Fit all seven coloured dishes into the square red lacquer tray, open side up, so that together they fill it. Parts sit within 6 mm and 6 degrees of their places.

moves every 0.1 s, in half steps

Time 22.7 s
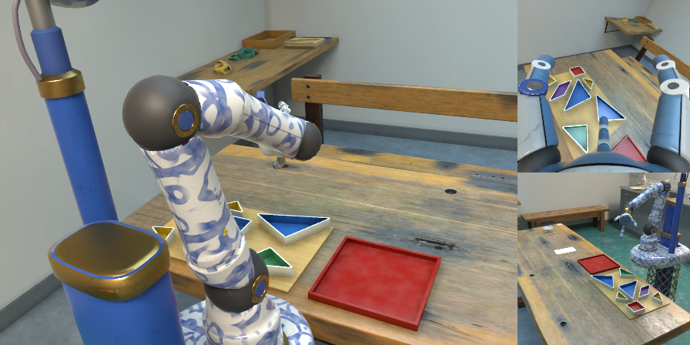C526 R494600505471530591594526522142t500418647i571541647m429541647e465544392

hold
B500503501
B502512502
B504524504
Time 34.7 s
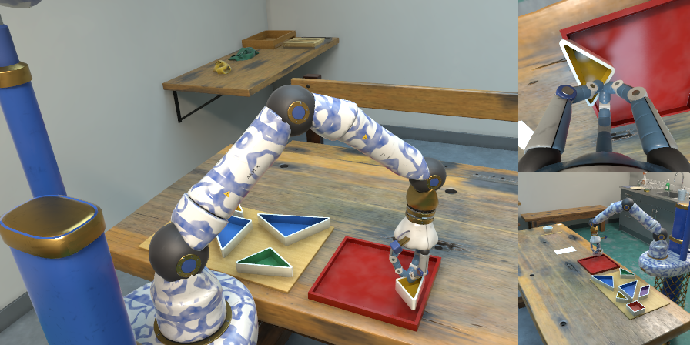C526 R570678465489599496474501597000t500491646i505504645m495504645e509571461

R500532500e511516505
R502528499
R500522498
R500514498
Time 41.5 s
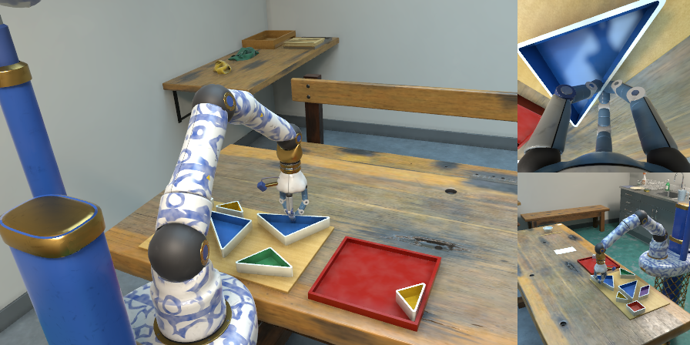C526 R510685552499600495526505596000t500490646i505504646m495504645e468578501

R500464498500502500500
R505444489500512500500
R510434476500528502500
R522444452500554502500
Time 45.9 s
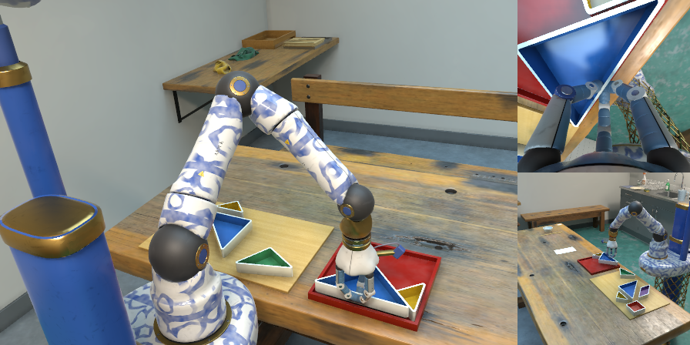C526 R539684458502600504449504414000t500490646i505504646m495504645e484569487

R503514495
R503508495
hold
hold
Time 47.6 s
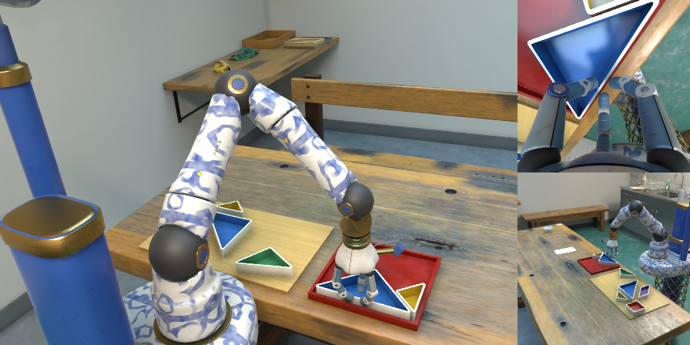C526 R539682458503600504449505414020t500481646i516509647m485509646e481567486

R445470569498476500500e419472503
R427482590500468502500t500498500i501501500m499501500e411474504
R416490603500462502500
R413492607500460502500
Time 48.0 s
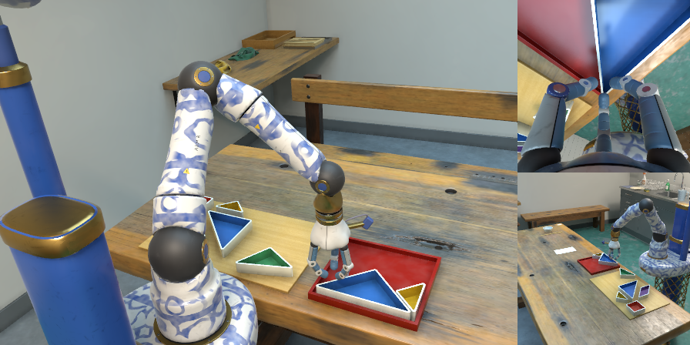C526 R527677473502600504467504406021t500481646i516510646m484510646e463561487

R413494609500460502500m499500500
R411494606500458502500
R411494606501460502500
R413494607502460500500e433504497
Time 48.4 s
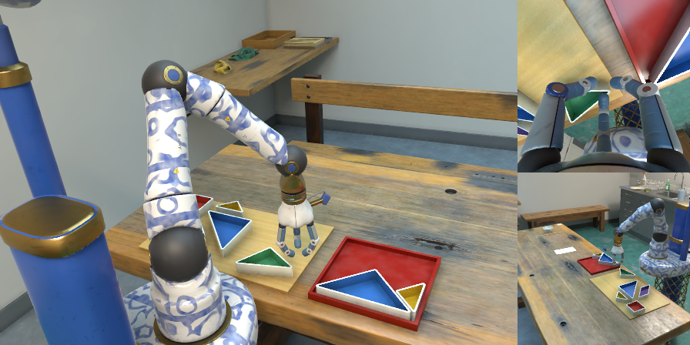C526 R509675496501600503496503400023t500480646i517510646m483510646e446559485

R413498607502460500500
R411498606500460502500
R413498607500460502500
R415500607501460502500
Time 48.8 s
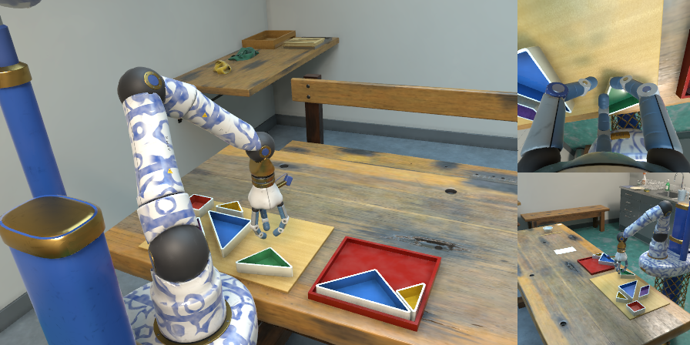C526 R489675521500600502528502404023t500480646i517510646m483510646e433562487

R413502609502460500500
R414502605502460500500
R413502607502460500500e467538525
R413504607501460502500e470544530
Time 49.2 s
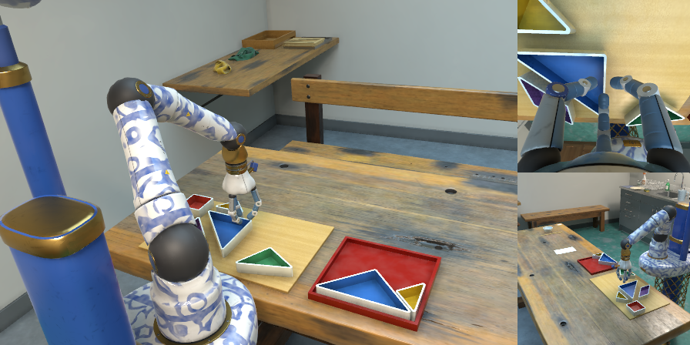C526 R471675543499600502554502416023t500480646i517510646m483510646e426569491

R413506609501460502500
R415506607502460500500
R418506604502460500500
R424506597501464502500
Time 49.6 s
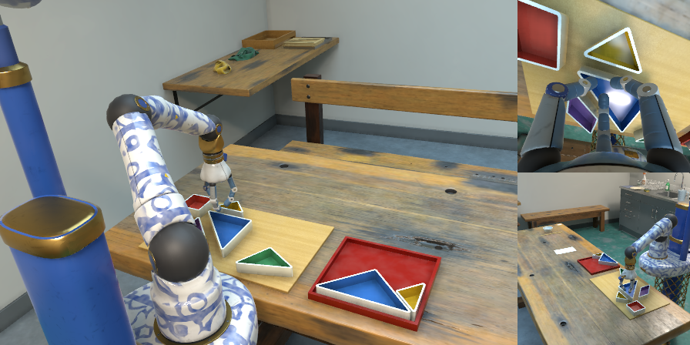C526 R453676565499600501576501435023t500480646i517510646m483510646e422579498

R438506580501472502500
R455506559502478500500
R475504535502486500500
R492500519
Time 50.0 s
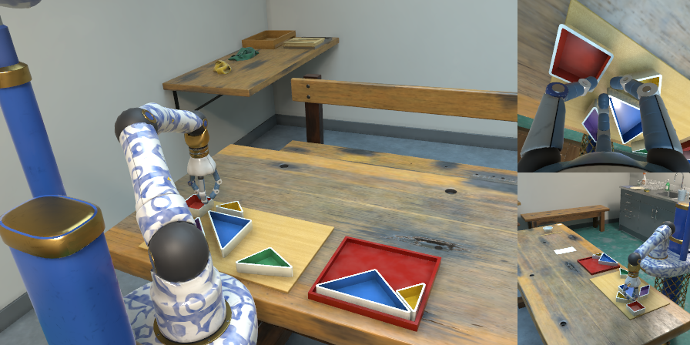C526 R442678578499600500586501449023t500480646i517510646m483510646e422588504

hold
hold
R502500500
R500500500
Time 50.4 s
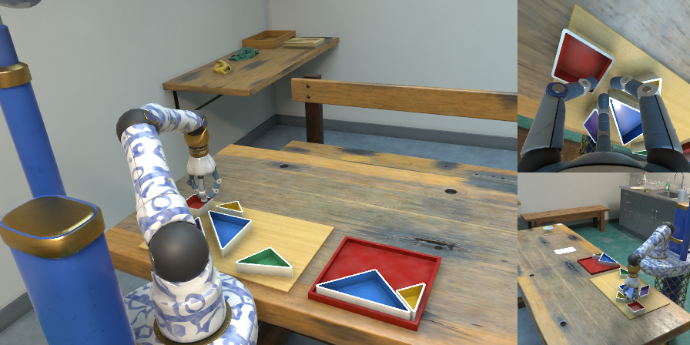C526 R442677579498600501586502449023t500480646i517510646m483510646e423589504

R500504500
R502514500501500502500
R502524500
R502528500
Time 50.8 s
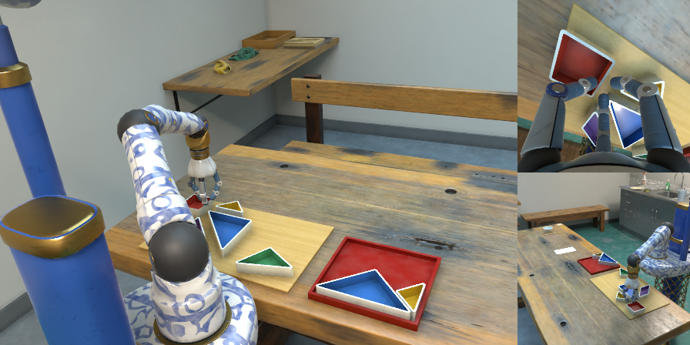C526 R442679579497600502586503449023t500480646i517510646m483510646e423590505

R500528500t500503500i497498500m503498500
R500524498t500504500i496497500m504498500
R500516500t500504500m504498500
R500508500t500504500i496497500m504498500
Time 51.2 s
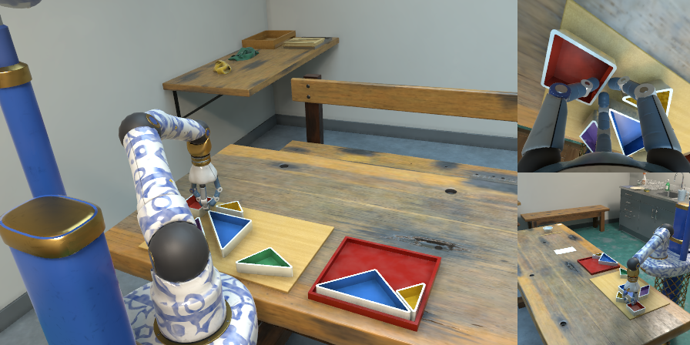C526 R442685579497600502586503449016t500484646i514508646m486508647e423592506

R500504500t500504500i496498500m504497500
Rt500504500i496498500m504497500
Rt500504500i496498500m504497500
Rt500499500i496497500m505497500
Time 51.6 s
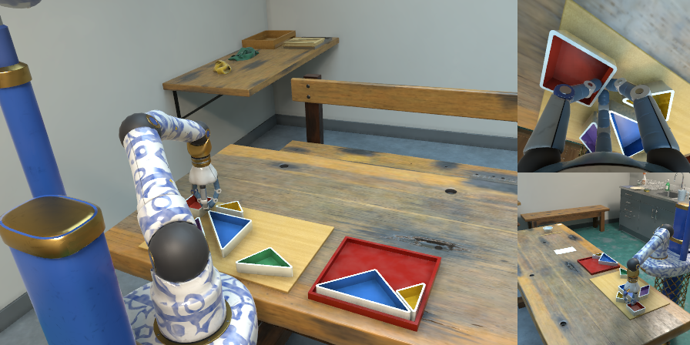C526 R442686580497600502586503449007t500488647i510506647m490506647e423592506

Rt500499500i495497500m505497500
Rt500502499i498498499m505497498
Rt500517492i483490488m517490488
Rt500528483i471483473m529483473
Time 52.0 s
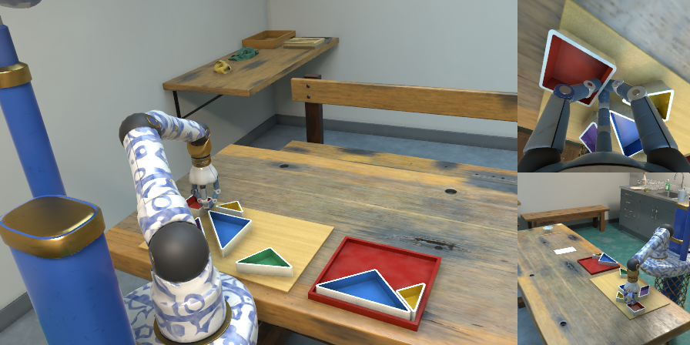C526 R442686579497600502586503449002t500488646i506504647m494504647e423592506

Rt500532477i465479463m534479463
Rm534479463
Ri466479464m534479463
hold
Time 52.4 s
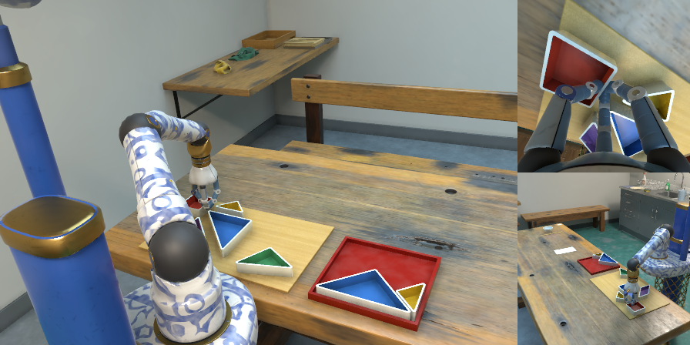C526 R442686579497600502586503449000t500490646i505504645m495504646e423592506

hold
R503482497500498500500
R510464492500494500500e498480489
R533444475500482500500e507458481
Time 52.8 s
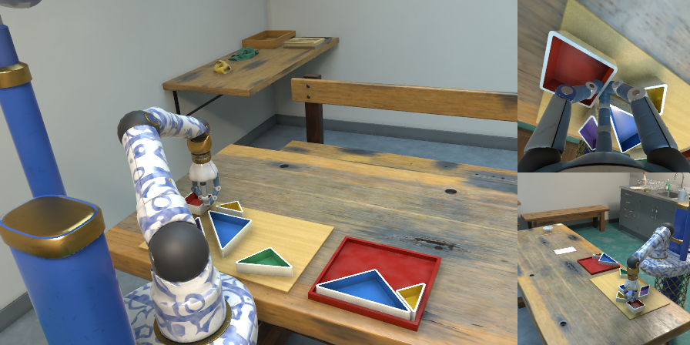C526 R444681578497600502588503452000t500490646i505504645m495504646e423590505

R559434458500468500500e521438474
R589444437500454500500
R607464422500444500500
R617480415500438500500
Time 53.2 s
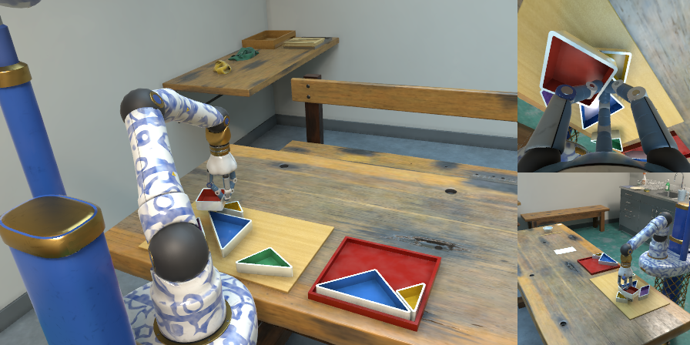C526 R462672565497600501599503484000t500491645i505504645m495504646e429576499

R617488415498438500500
R619492413498436500500
R617496413498436500500e565464476
R620496411498436500500
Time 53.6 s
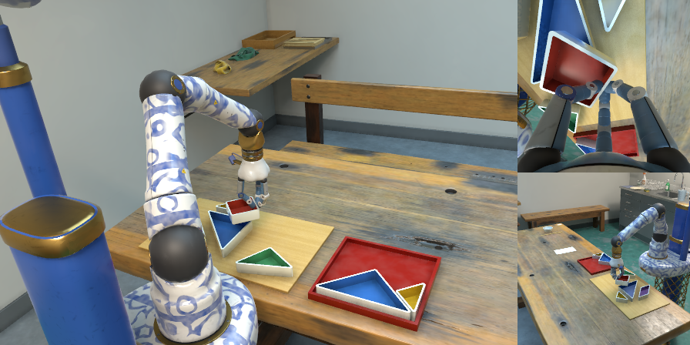C526 R483670549497600500597503524000t500491645i505504645m495504646e443566493

R617498413499436498500
R619498413498436500500
R617498415498438500500
R617500415500438500500
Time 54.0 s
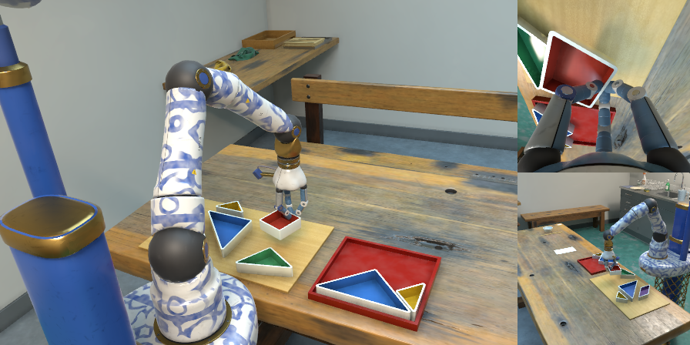C526 R510670528497600498572503569000t500491645i505504645m495504646e459561487

R617502415500438498500e571496478
R617502413499436498500e571502480
R615504412498436500500e573506478
R617504413498436500500
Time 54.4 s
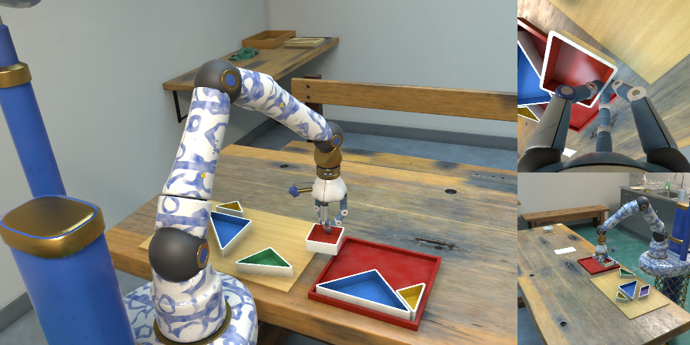C526 R534671510498600498534503594000t500491645i505504645m495504646e474561482

R617506413498436500500
R612508416500438498500
R610508417500440498500
R593506429499450498500
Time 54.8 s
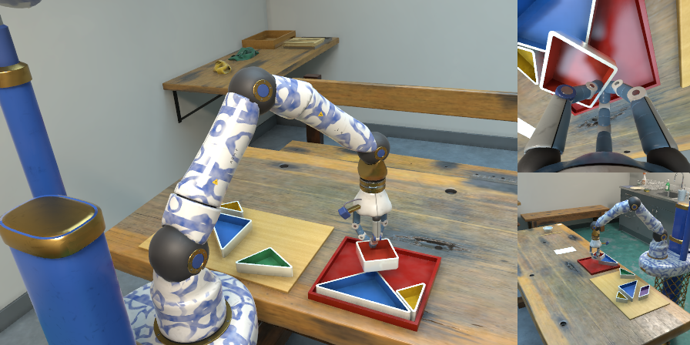C526 R557673492499600497492503600000t500491645i505504645m495504646e491564475

R573504445499460498500
R545502467500474498500
R523500483500486500500
R507500496
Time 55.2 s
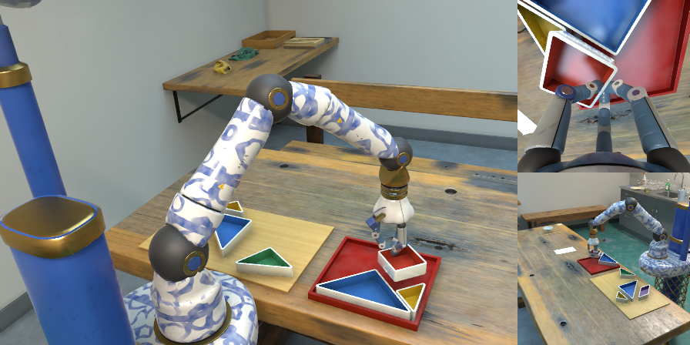C526 R566674486499600497475502597000t500491645i505504645m495504646e499567470

hold
R500500500499500498500
hold
hold
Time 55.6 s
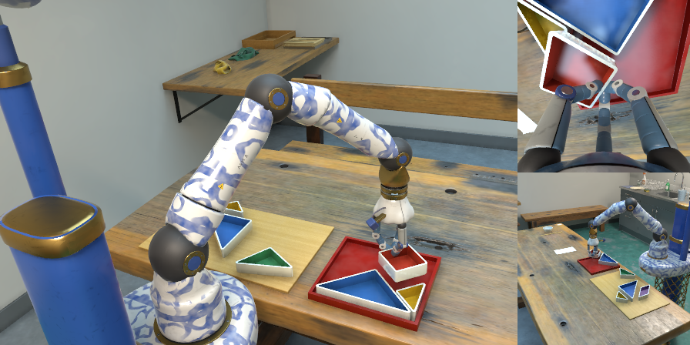C526 R566674486500600497475503597000t500491645i505504645m495504646e499567471

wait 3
R501508502500502500500
R501520506501502502500
R501528504
R501530502
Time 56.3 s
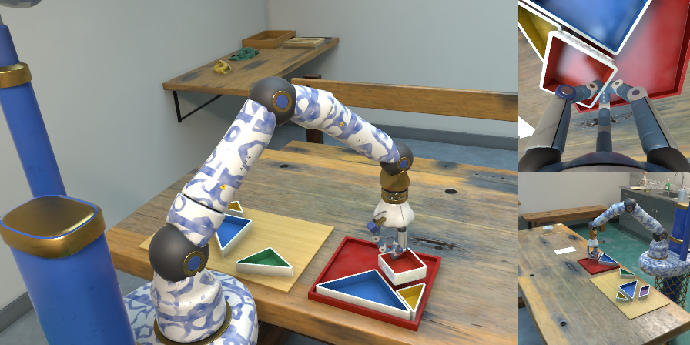C526 R566678487499600498476502597000t500491645i505504645m495504646e501569471

R500532500
R498532500e507516512
R499528498
R496520499
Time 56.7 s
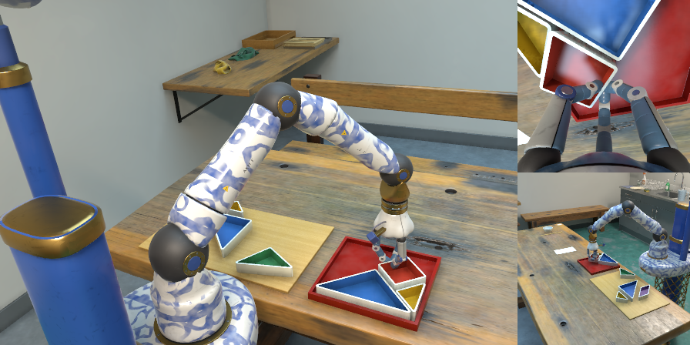C526 R566684486499600498476502597000t500491645i505504645m495504646e503573473

R497514497
R497510497
R499504498
hold
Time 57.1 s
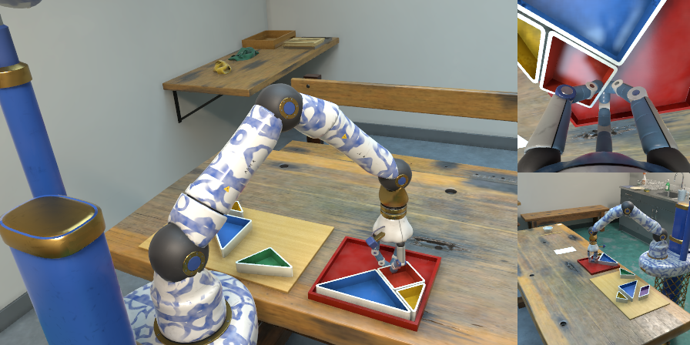C526 R565687486499600498476502597000t500491645i505504645m495504646e504573473

hold
R500500500t500516491i480488485m520488485
R500502500t500501500i499500500m501500500
Rt500499500i501500500m499500500
Rt500499500i501500500m499500500
Rt500498499i501500499m499500499
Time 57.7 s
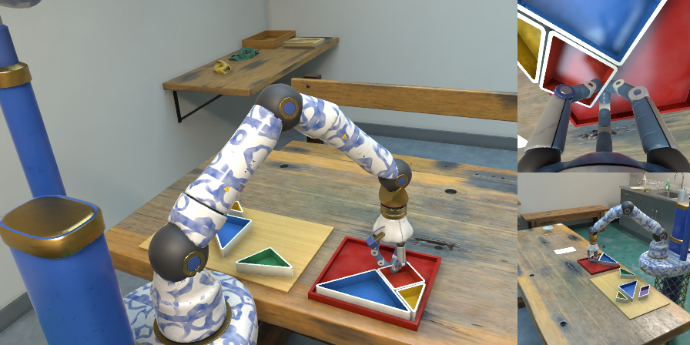C526 R565687486499600498476502597004t500488646i507506646m493506647e504573473

Rt500498499i502500499m498500499
Rt500493500i507503500m493503500
R500496500i508503500m491503500
R498480500t500496501i507503501
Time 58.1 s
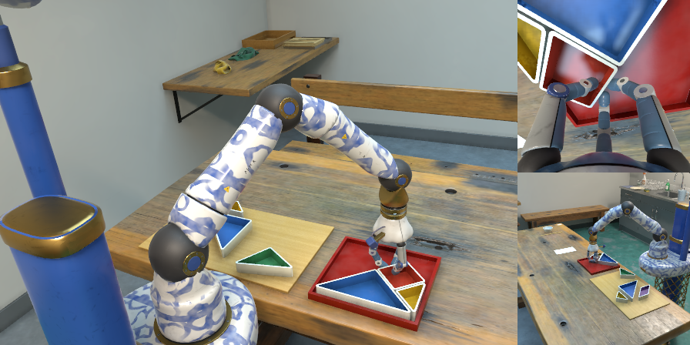C526 R565687486499600497476502597015t500482646i512508646m488508646e504573473

R491466502500496500500t500500501i503501501
R475456511500490500500
R453456524500482500500t500501500m500500501
R421468539500470500500
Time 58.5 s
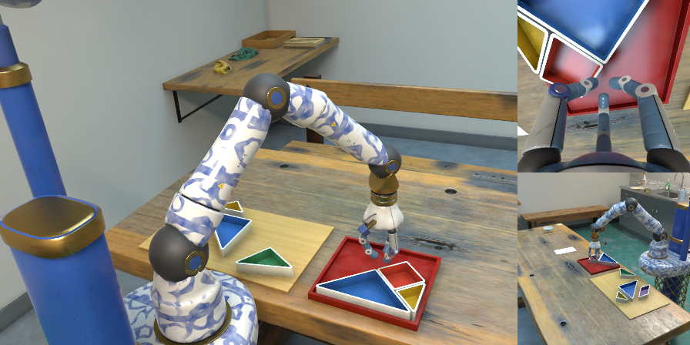C526 R560679488500600498469502595020t500482647i515509647m484509646e498567472

R396482549498460500500t500498500i501501500m499501501
R382488556498454500500t500498500m499501500
R375490561498452500500
R375492559500452502500i501500500e433470505
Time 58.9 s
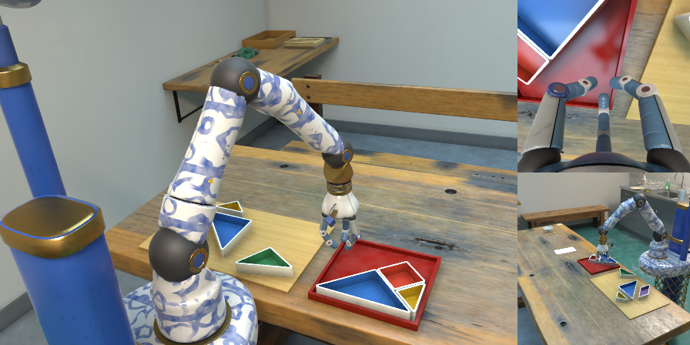C526 R534676501502600497438504578022t500480647i516510647m483510647e484558472

R375494561500450502500
R375496561500450500500
R373498558498450500500
R375498559498452500500
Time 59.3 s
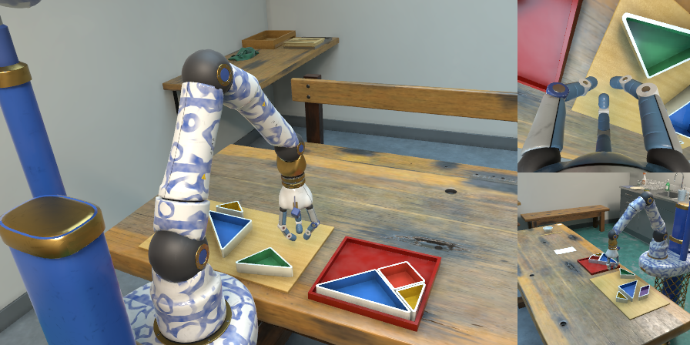C526 R508675514504600497414505551023t500480647i517509647m483510647e471553473

R375500561500452502500
R375502561500452502500
R375504559500450500500
R375504559500452500500
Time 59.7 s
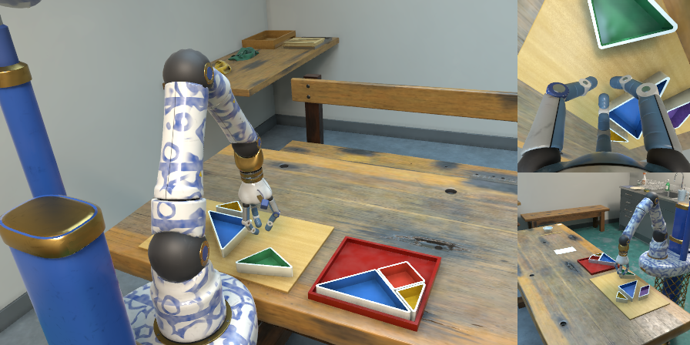C526 R482675527505600499402505518023t500480647i517509647m483510647e462553475

R375506559502452500500
R378508557502452500500e456514529
R387508553502456500500e458516529
R407506544500464502500e467516525
